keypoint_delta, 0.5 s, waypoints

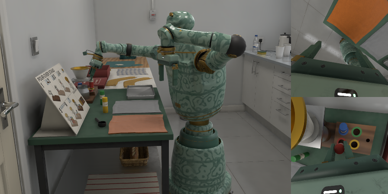R -366 361 1903, -39 90 -17, -39 0 92, 27. L 96 277 1341, 0 100 0, -43 0 90, 110. Base. Camera 492, -1 25 97, 100 2 0

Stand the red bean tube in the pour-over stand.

R490514499495499510504499488 L500500500 B500500500
